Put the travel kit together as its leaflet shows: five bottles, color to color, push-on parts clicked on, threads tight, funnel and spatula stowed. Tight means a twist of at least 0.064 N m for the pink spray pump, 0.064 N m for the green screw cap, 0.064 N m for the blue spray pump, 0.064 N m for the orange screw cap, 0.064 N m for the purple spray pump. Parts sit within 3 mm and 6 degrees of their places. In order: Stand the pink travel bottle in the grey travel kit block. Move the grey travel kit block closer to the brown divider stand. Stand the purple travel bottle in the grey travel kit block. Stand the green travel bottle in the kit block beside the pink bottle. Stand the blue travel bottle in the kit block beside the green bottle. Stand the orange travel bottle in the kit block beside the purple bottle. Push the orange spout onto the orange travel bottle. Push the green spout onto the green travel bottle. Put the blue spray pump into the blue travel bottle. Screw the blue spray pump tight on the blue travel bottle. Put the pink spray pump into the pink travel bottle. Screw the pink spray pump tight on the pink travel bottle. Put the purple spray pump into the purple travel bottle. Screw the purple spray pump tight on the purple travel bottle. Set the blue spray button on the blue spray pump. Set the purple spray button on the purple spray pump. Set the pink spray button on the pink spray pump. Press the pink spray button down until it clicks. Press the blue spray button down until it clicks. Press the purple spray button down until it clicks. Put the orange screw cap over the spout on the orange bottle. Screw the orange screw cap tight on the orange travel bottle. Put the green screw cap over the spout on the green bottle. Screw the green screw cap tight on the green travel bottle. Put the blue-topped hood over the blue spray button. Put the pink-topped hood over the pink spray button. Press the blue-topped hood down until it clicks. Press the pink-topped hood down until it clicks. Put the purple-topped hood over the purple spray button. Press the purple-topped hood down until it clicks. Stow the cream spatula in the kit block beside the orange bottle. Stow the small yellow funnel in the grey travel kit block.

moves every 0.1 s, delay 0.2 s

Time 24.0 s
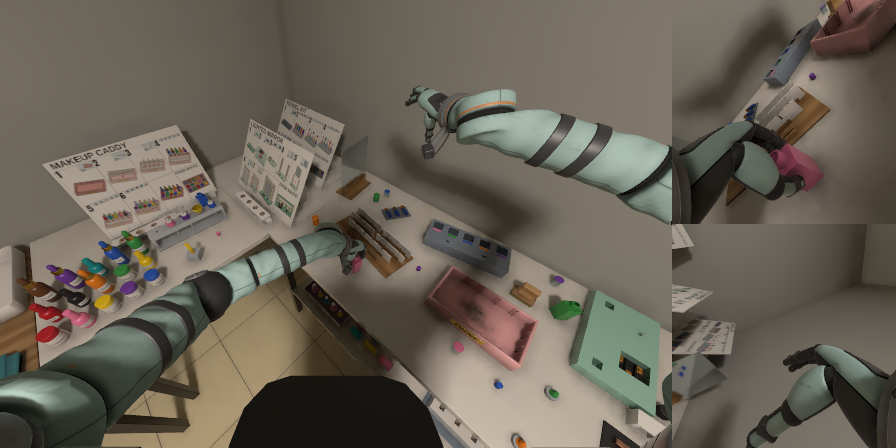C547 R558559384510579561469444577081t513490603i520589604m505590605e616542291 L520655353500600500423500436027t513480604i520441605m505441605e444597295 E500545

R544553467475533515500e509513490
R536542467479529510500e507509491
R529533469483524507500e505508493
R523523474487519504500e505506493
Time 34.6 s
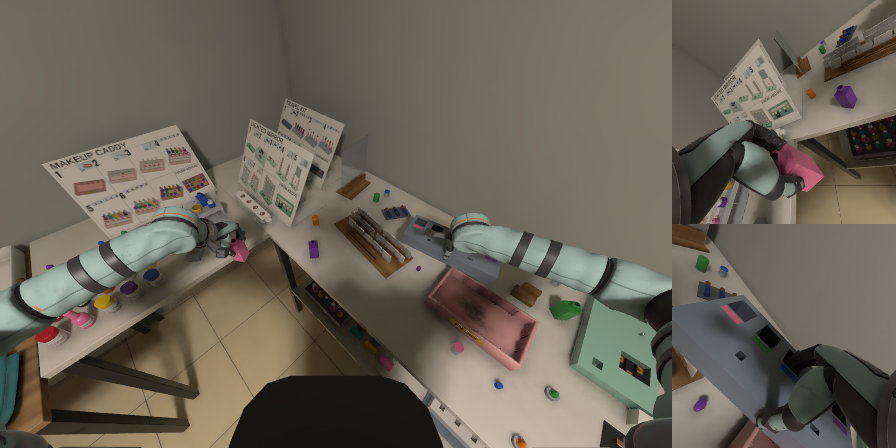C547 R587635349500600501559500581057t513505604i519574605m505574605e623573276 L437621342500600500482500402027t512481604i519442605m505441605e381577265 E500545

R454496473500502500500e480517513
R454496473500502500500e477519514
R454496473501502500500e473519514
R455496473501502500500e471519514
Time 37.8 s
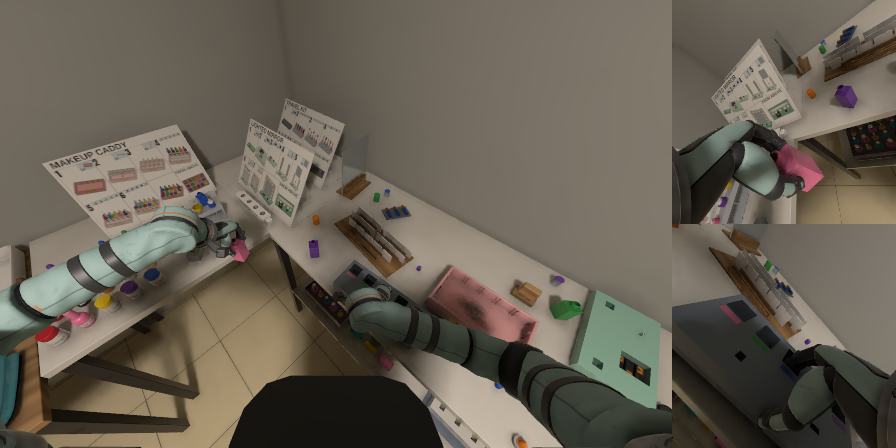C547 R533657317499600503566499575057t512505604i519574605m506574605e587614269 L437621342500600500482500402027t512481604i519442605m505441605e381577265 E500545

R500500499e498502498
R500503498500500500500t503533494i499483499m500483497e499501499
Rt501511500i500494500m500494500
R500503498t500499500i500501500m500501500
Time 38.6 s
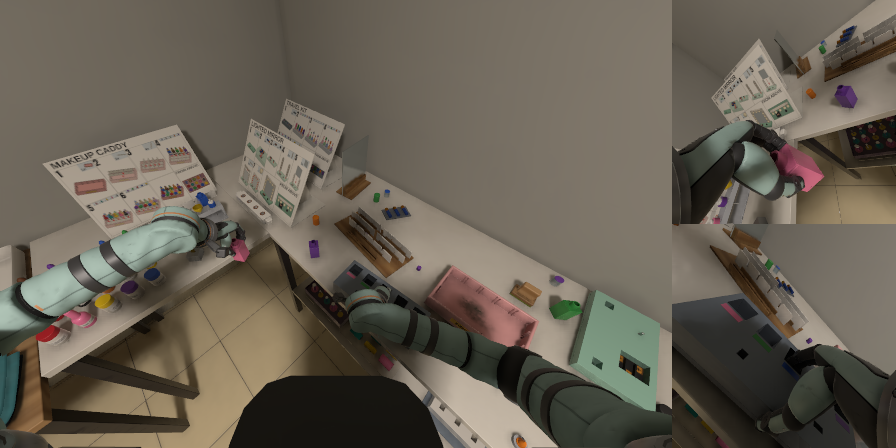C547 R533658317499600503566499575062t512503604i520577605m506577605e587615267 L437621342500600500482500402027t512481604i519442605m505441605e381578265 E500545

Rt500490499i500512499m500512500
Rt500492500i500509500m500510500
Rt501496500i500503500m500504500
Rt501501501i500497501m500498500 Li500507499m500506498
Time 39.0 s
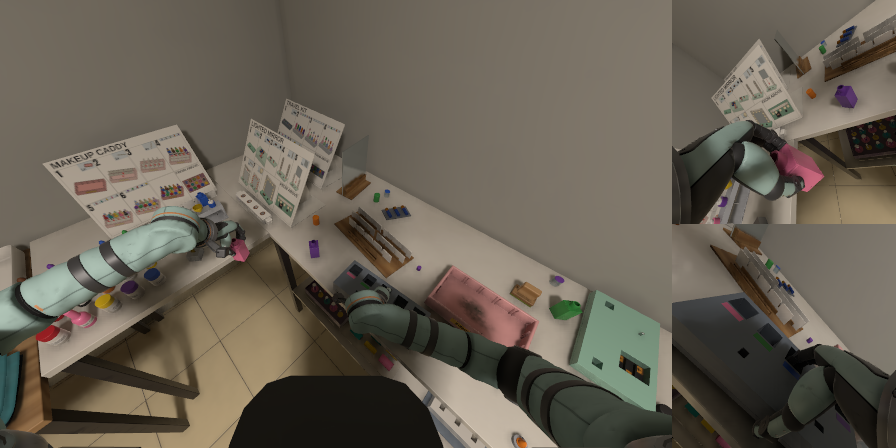C547 R533659317499600503566499575080t512494604i520588605m506587605e587615267 L437621342500600500482500402027t512481604i519442605m505441605e381577265 E500545

Ri500496501m500496500
Ri501498499
Rt500501500
Ri501499498
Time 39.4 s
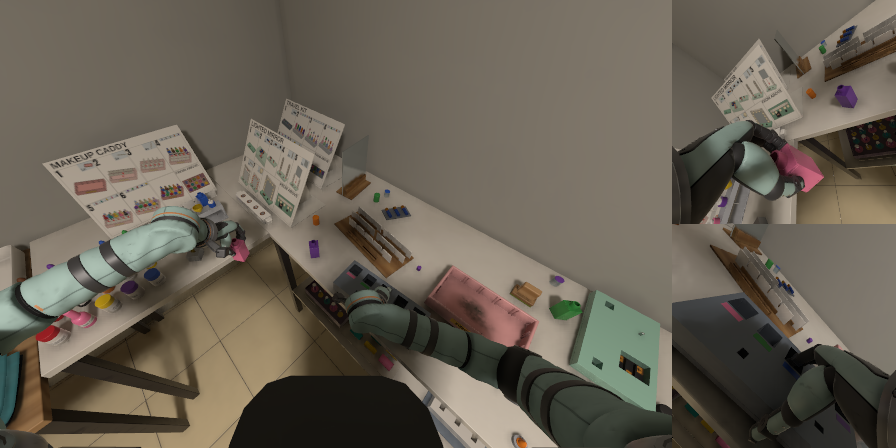C547 R533659317499600503566499575077t513495605i520584606m506585605e586615267 L437621342500600500482500402027t512481604i520442605m505441605e381577265 E500545

R500497499i500501499 L502498499
R500488499i500501500e496505493 L509500499500501500500
R501478500500499500500e493509486 L519501500500503500500
R503470503500496500500e493508487 L530502500500505500500
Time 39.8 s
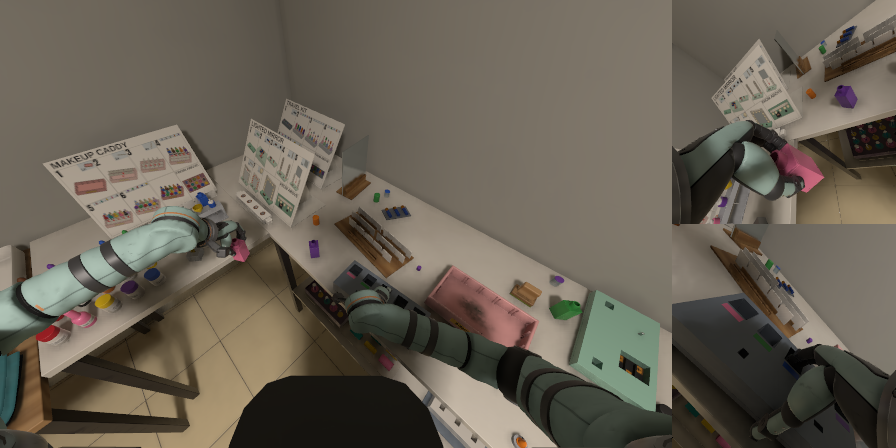C547 R533658317499600503566499575075t513496605i520583605m506584605e586615267 L438621342500600500482500402027t512481604i520442605m505441605e382578266 E500545

R505466507500492500500e499502496 L538504500500507500500
R508470512500487499500e513491511 L545505500500508500500
R509476516500483499500e525480522 L548505501500509500500
R509479517500482500500e530475525 L549505501500509500500
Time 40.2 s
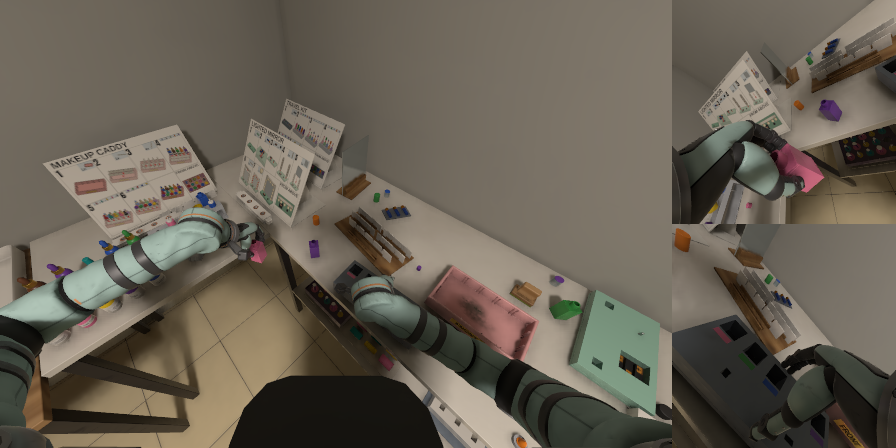C547 R534645320498600502559499581075t513495605i520583605m506584605e584618263 L452624343500600500473500404027t512481604i520442605m505441605e387582272 E500545

R509479517500481500500e530472524 L549505500500509500500
R509480516499481500500e528471520 L549505500501509499500
R509479516499482500500e526470517 L548504500501509499500
R509479516500481500500 L548505500500509500500
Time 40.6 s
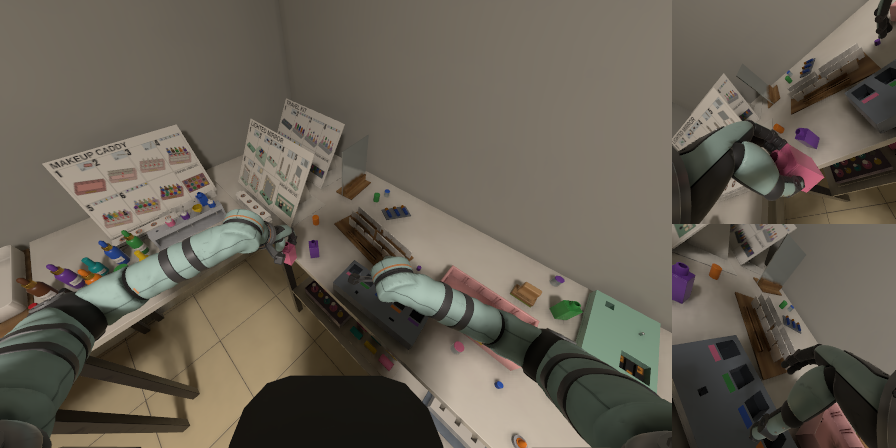C547 R538636328499600501534499594075t513495605i520583605m506584605e596607273 L473627343500600500460500408027t512481604i520442605m505441605e399589281 E500545

R509479517500481499500 L548505500500509500500
R509479517500482499500 L548505500500509499500
R508480516500482500500 L548505500500508499500
R507482514500484500500 L548505500501509500500
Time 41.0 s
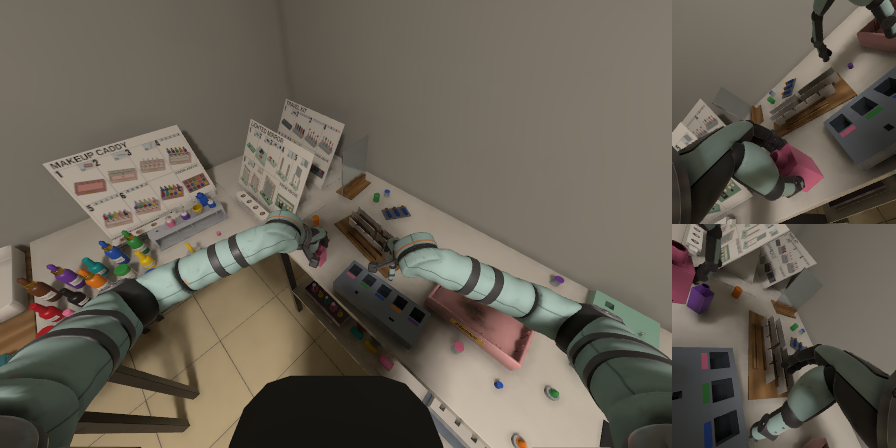C547 R542626336500600500502500600075t513495605i520583605m506584605e609592280 L497630344500600499446499416027t512481604i520442605m505441605e419594291 E500545

R505484511500487500500 L545506500501509500500
R503491506500493500500 L536509500500507499500
L525512500500505499500
L513514500
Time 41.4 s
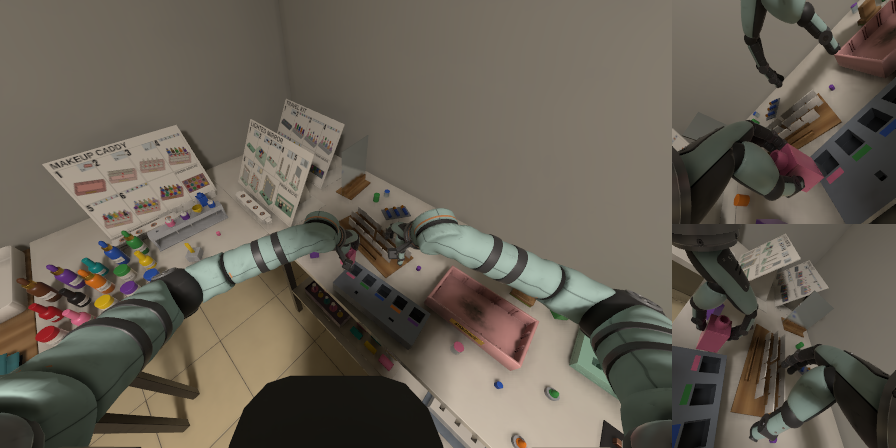C547 R545620341500600500483500599075t513495605i520583605m506584605e612586281 L515633344499600500437499422027t512481604i520442605m505441605e431594295 E500545

R498498498 L503513499
L499507499
hold
hold
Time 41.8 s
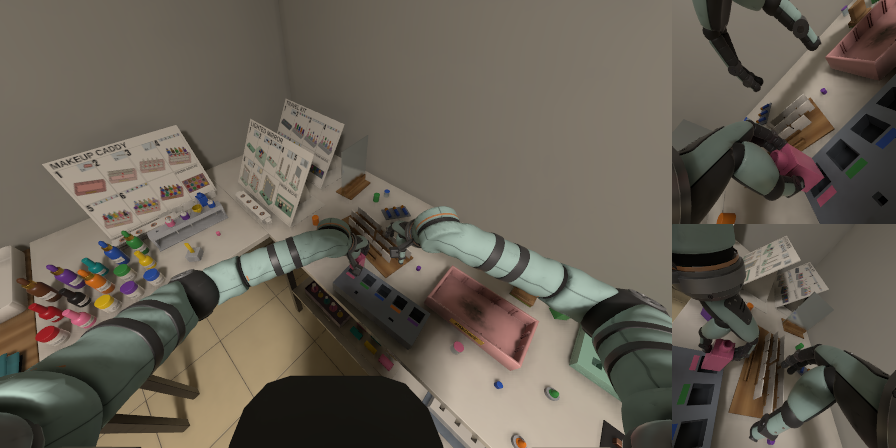C547 R545620342500600500483500599075t513495605i520583605m506584605e613585281 L521640345500600500434500424027t512481604i520442605m505441605e438596295 E500545

hold
hold
Lt502487497
hold
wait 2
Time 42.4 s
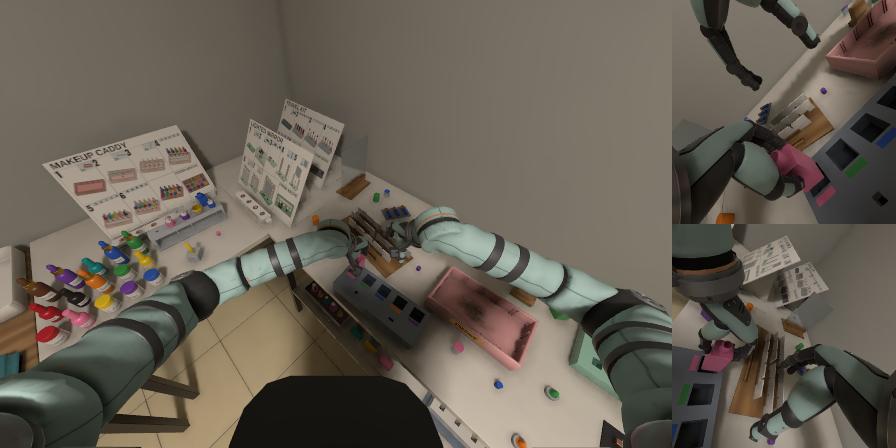C547 R545620342500600500483500599075t513495605i520583605m506584605e613585281 L521640345500600500435500424027t513481604i520442605m505441605e438596295 E500545

hold
R498499499
hold
hold
hold
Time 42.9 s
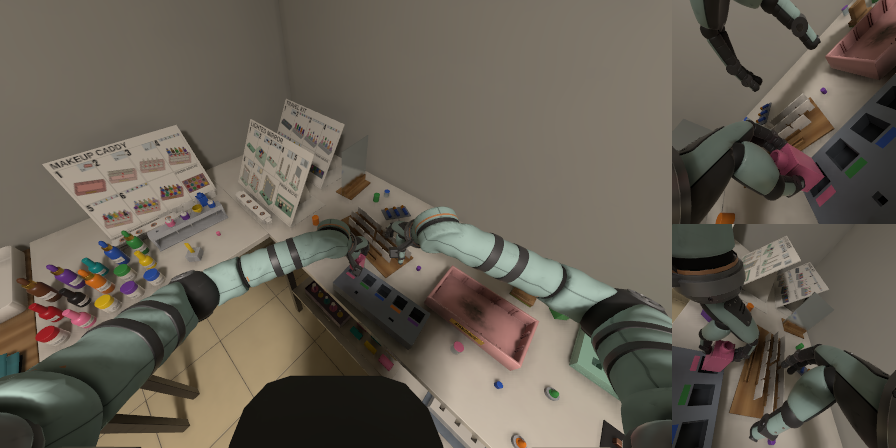C547 R544620342500600500483500599075t513495605i520583605m506584605e613585281 L521640345500600500435500424027t513481604i520442605m505441605e438596295 E500545

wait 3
L497502498501500499500
L496506497
R499498499 L497506498500500499500
L498504499
L499504499
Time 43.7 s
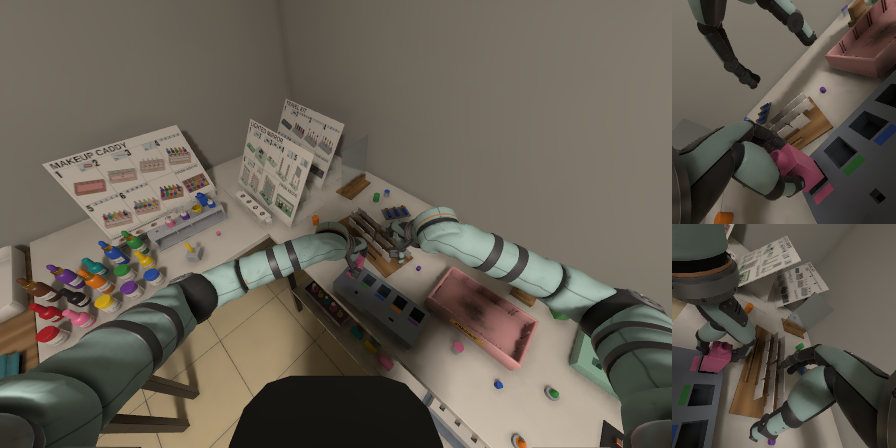C547 R544620342500600500483500599075t513495605i520583605m506584605e613585281 L520641344501600500435501424027t513481604i520442605m505441605e437597294 E500545

L499506499
L499509499
L499512499
L499512499
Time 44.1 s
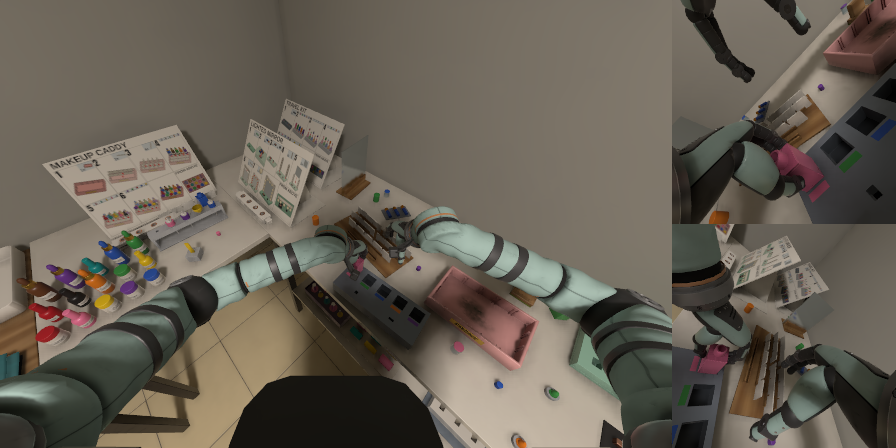C547 R544620342500600500483500599075t513495605i520583605m506584605e613585281 L520644344501600500435501424027t513481604i520442605m505441605e438598293 E500545

L499511498
L499506498
hold
hold
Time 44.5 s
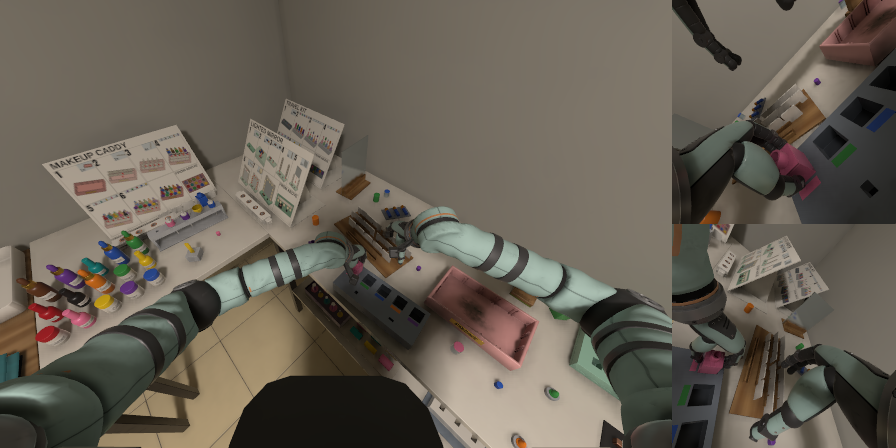C547 R544620342500600500483500599075t513495605i520583605m506584605e613585281 L520650344501600500435501424027t514481604i520441606m505441605e439600292 E500545

hold
Lt500494499i500504499m500503499
Lt500501500i500501500m500501500
Li500499500m500499500
Lt500502500i500498500m500498500
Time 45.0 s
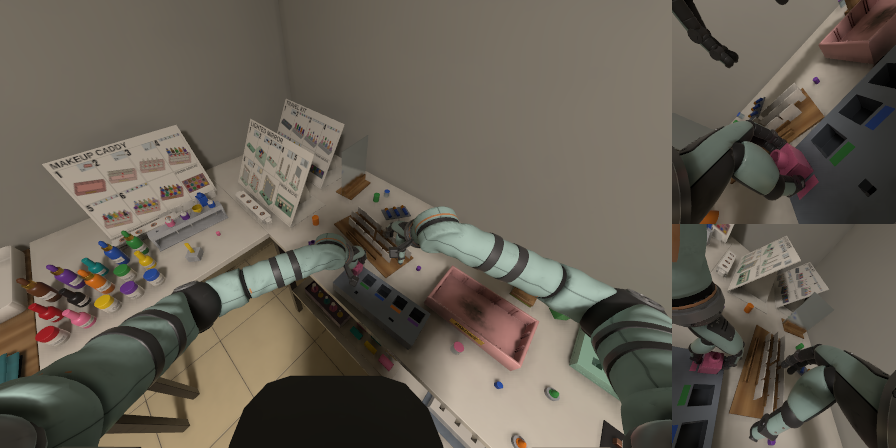C547 R544620342500600500483500599075t513495605i520583605m506584605e613585281 L520651344501600500435501424027t513481604i520441606m505441605e439600291 E500545

Lt500502500i500498500m500498500
Lt500503500i500498500m500497500
Lt500506500i500494500m500494500
hold
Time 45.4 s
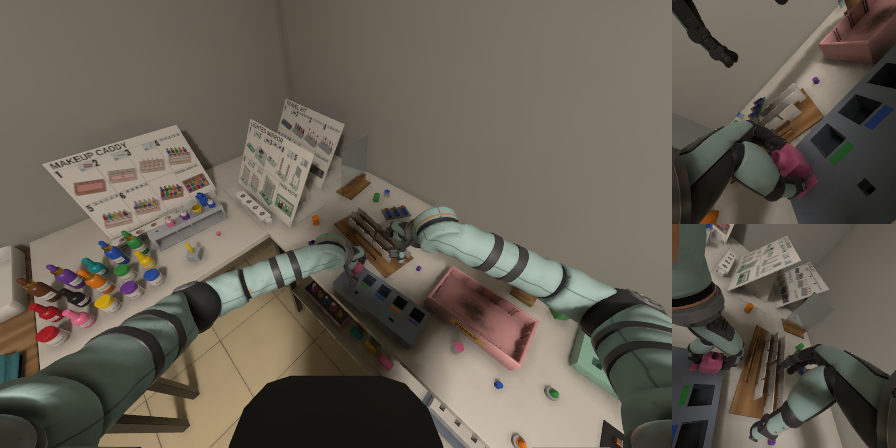C547 R544620342500600500483500599075t513495605i520583605m506584605e613585281 L520651344501600500435501424032t513483604i520438606m505438605e439600292 E500545

Lm500497500
hold
Lt499500500
hold
hold
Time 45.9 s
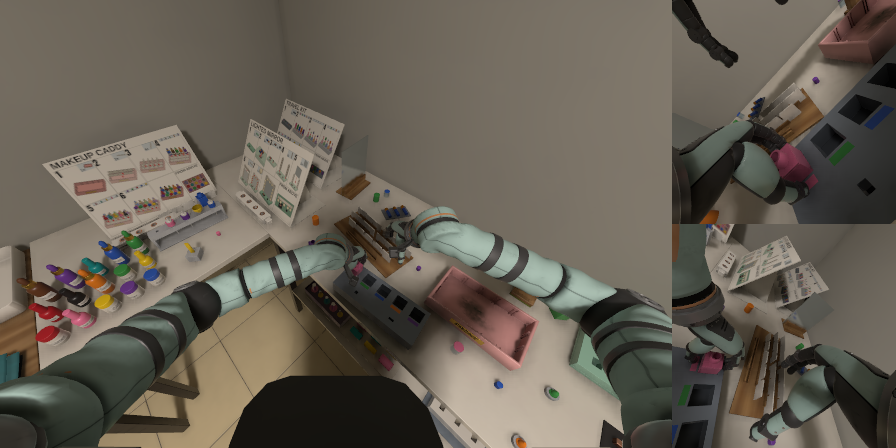C547 R544620342500600500483500599075t513495605i520583605m506584605e613585281 L520651344501600500435501424043t513489604i520433606m505433605e439600292 E500545

L499488499
L499477499e495491507
L497468500e493487510
L493463501500501500500t500503500i500498500m500497500
L476472503500504500500t500504500i500497500m500496500
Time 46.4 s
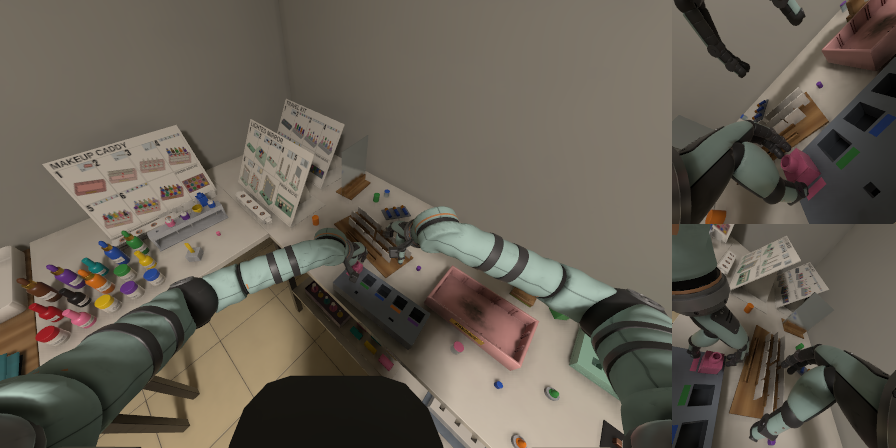C547 R544620342500600500483500599075t513495605i520583605m506584605e613585281 L519644344502600500435501424043t512488604i520433606m505433605e437598293 E500545

L459485506500507500500
L450493508500509500500
L448496509500509500500
L448497509500509500500
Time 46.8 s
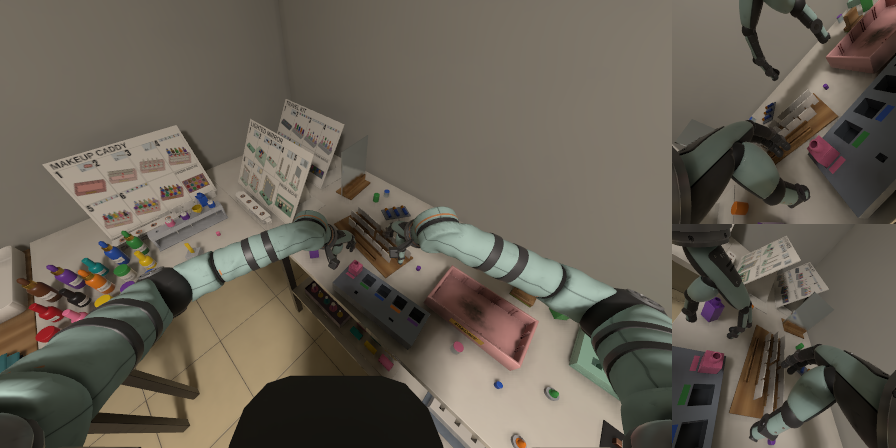C547 R544620342500600500483500599075t513495605i520583605m506584605e612585281 L507635347501600501429501430049t512492604i520430606m505430605e427593295 E500545

L448497509500509501500
L448497509500509501500
L448498509499509500500
L448498509499509500500
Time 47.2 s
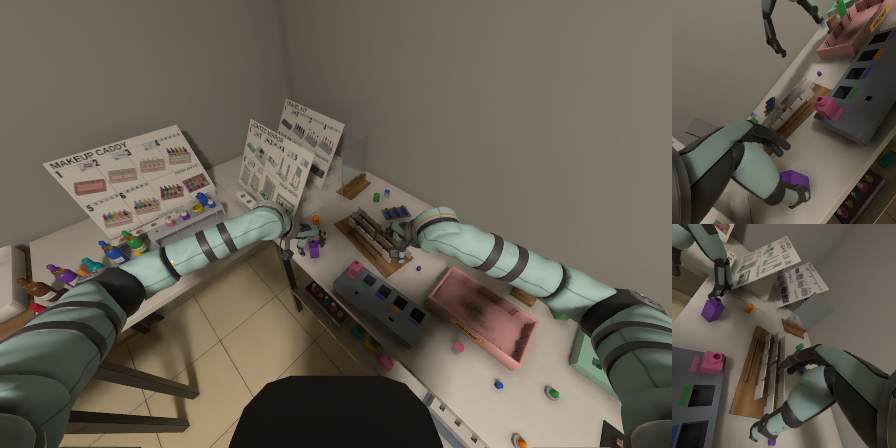C547 R544620342500600500483500599075t513495605i520583605m506584605e613585281 L484634351501600501420501440050t512492604i520430606m505429605e410587291 E500545

L449497509500509501500
L453497508500508501500
L459498506500507501500
L470498505501505501500
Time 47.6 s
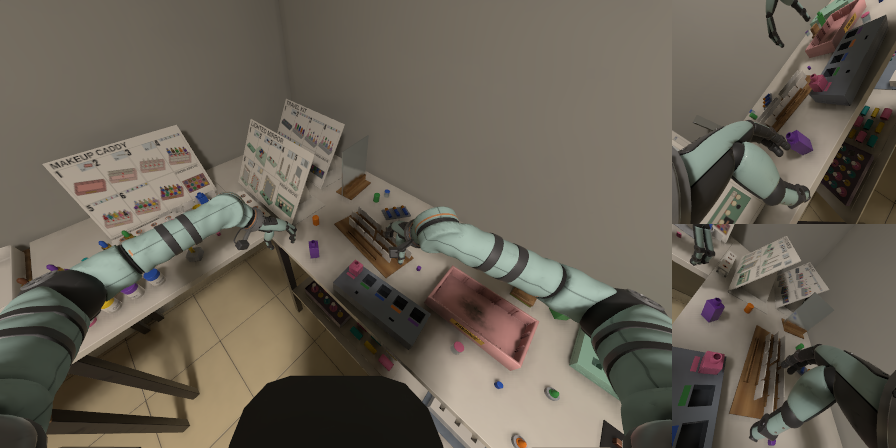C547 R545620342500600500483500599075t513495605i520583605m506584605e613585281 L461633356501600500412501452050t512492604i520430606m505429605e399582287 E500545

L481498503500504500500
L490498501
hold
hold
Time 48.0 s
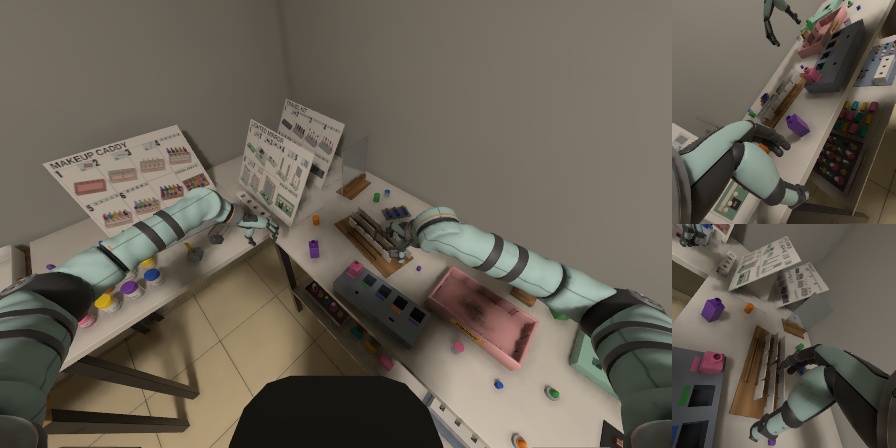C547 R545620342500600500483500599075t513495605i520583605m506584605e613585281 L449633358501600500409501459050t512492604i520430606m505429605e396580285 E500545

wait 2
B500500499
B500500490
B499500473
B499500457
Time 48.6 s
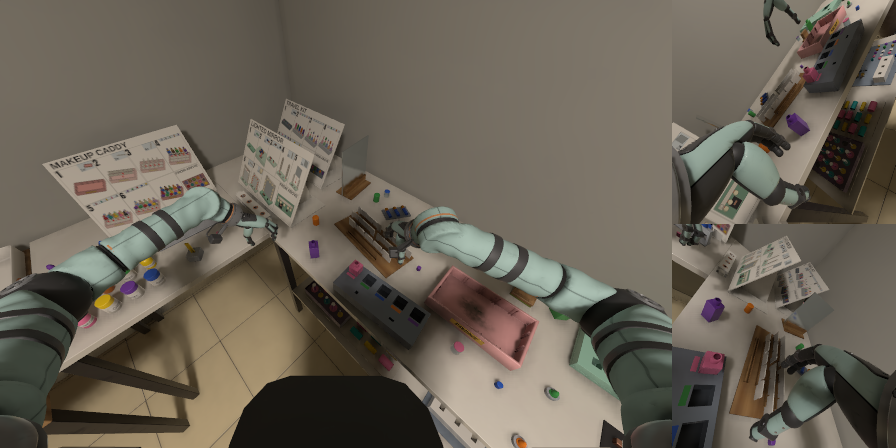C547 R545620342500600500483500599075t513495605i520583605m506584605e613585280 L449633358501600500409501459050t512492604i520430606m505429605e397580286 E500545

B499500446
B499501442
B499501444
B499500454
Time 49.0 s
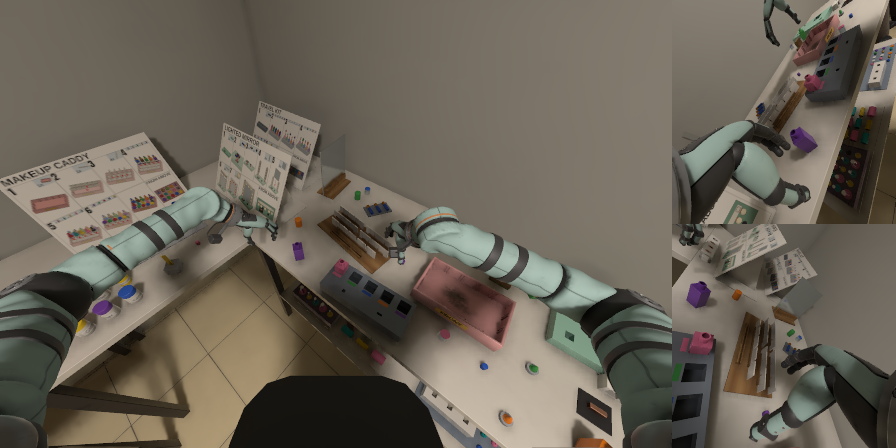C547 R545620342500600500483500599075t513495605i520583605m506584605e613585281 L449633358501600500409501459050t512492604i520430606m505429605e397580285 E500545

B499500469
B499500487
hold
hold
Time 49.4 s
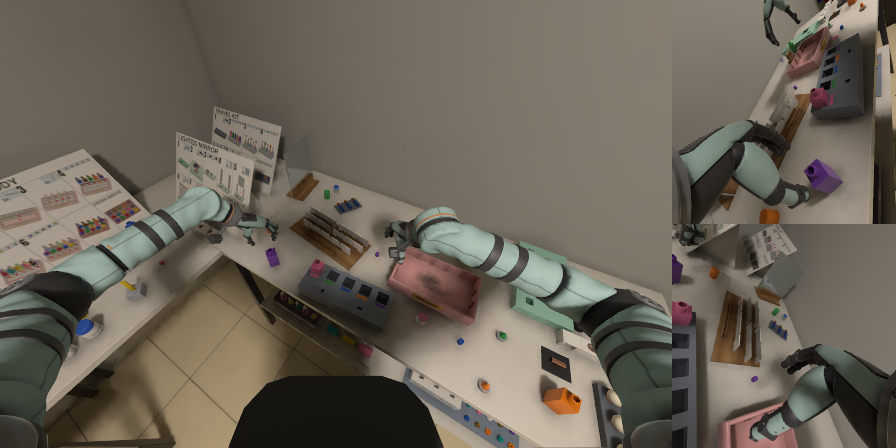C547 R544620342500600500483500599075t513495605i520583605m506584605e613585281 L449633358501600500409500459050t512492604i520430606m505429605e396580285 E500545

hold
hold
hold
R509500500t500503500i500496500m500497500 L501506499
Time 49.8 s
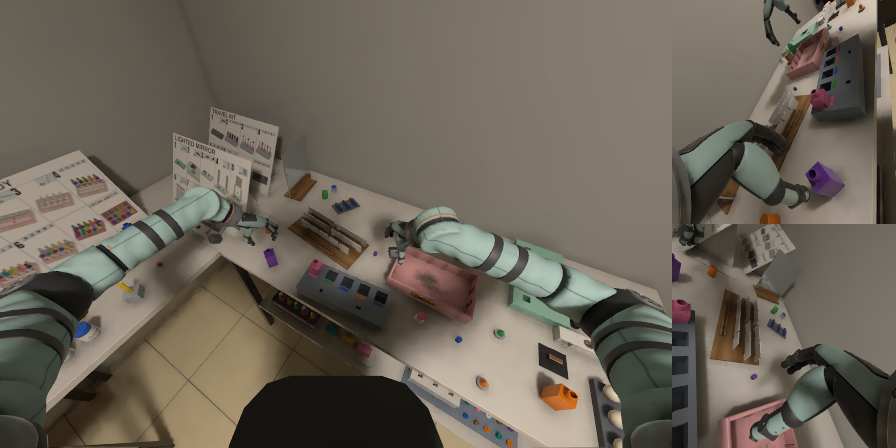C547 R545620342500600500483500599075t513495605i520583605m506584605e613585281 L449633358501600500409501459050t512492604i520430606m505429605e396580285 E500545

R520501501t500508500i500490500m500492500 L502514499
R530503503500501500500t500512500i500488500m500488500 L502515499500500501500
R539505504i500494500m500490500 L502513499
R545505505500501500500t500504500i500496500m500495500 L502507499
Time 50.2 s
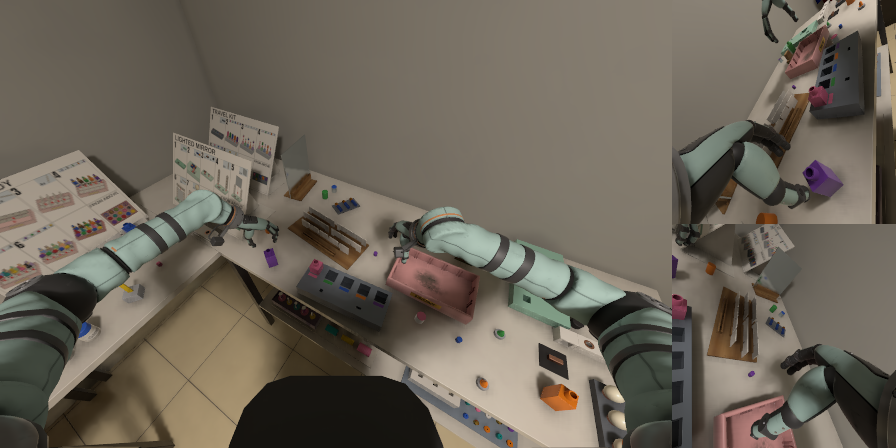C547 R549621342500600500483500599069t513499605i520579605m506581605e616584279 L449636358501600500409501458050t512492604i520430606m505429605e398582285 E500545

R548505505500501500500t500503500i500496500
R549505506t500515499i499491500m500493499
R549505506500501500500t500504500i500497501m500497500
R549506506500502500500t500498500i500502500m499500500
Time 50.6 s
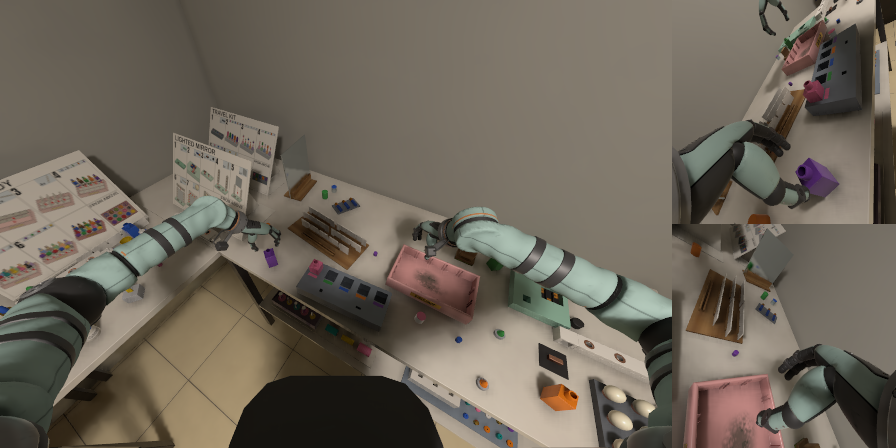C547 R568624345500600500485500599052t513507605i520571605m506572605e625579270 L449640358500600500409500459050t512492604i520430606m505429605e399584285 E500545

R549506506m500503500
R548505506
R548505505501501499500m500501500
R548506505i500501500
